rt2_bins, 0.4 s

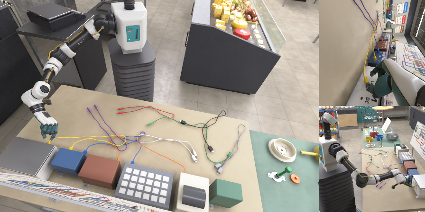R 524 -581 72, 61 -36 -71, 50 87 0, 11, tips 17 30 123, 15 69 125, 6 45 63, -10 43 56, -22 41 51. Base. Camera 1145 -220 910, -61 26 -75, 31 95 7

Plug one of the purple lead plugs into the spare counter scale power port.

0 107 141 144 128 128 128 212 127 127 128 128 127 128 128 128 133 128 128 133 129 127 131 128 128 128
